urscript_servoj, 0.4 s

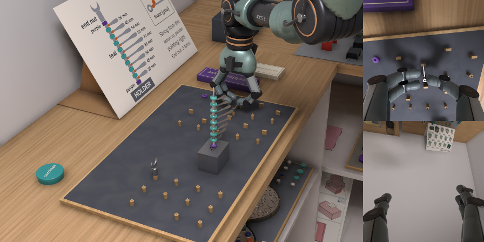R joints 102 139 133 -56 105 129, 103 -431 1647, 79 -46 -39, 52 85 5, 126, tips 0 -75 146, 12 74 147, -12 74 147. L joints 14 1 64 -3 -78 32, 479 258 854, 0 6 -100, -85 -53 -3, 10, tips 0 14 130, 12 -13 131, -12 -13 130. Torso joints 937. Base. Camera -568 797 1537, 80 -30 -53, -38 -92 -5
servoj([1.7890, 2.4196, 2.3226, -0.9844, 1.8344, 2.2501]) # right
rq_move(0) # right
set_thumb([0.000, -0.075, 0.146]) # right
set_index([0.012, 0.074, 0.147]) # right
set_middle([-0.012, 0.074, 0.147]) # right
servoj([0.2408, 0.0150, 1.1249, -0.0463, -1.3656, 0.5659]) # left
rq_move(235) # left
set_thumb([0.000, 0.014, 0.130]) # left
set_index([0.012, -0.013, 0.131]) # left
set_middle([-0.012, -0.013, 0.130]) # left
set_torso([0.937])
set_base([0.000, 0.000, 0.0000])

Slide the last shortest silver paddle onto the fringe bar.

servoj([0.2386, 0.0179, 1.1261, -0.0434, -1.3645, 0.5657]) # left
rq_move(236) # left
